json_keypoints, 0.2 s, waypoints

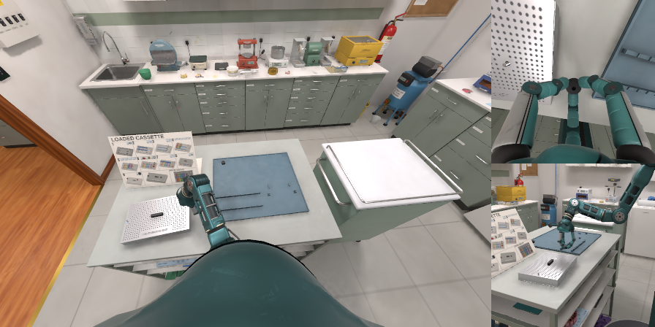R 435 256 76, 0 -1 -100, -11 -99 1, 18, tips 0 -16 152, 16 9 152, -15 9 152. Base. Camera 106 2 828, 63 2 -78, 3 -100 0
{"arm": {"points": [435.6, 257.5, 195.6, 437.6, 275.2, 75.4, 433.3, 237.6, 75.8], "thumb": [0.0, -16.4, 151.8], "index": [15.6, 9.0, 152.1], "middle": [-15.0, 8.7, 152.0]}, "base": [0.0, 0.0, 0.000]}

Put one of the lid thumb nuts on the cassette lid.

{"arm": {"points": [426.6, 317.4, 196.5, 425.7, 328.8, 76.5, 427.3, 305.9, 76.5], "thumb": [0.0, -2.3, 144.9], "index": [-4.2, -1.9, 140.3], "middle": [3.2, -2.3, 141.0]}}
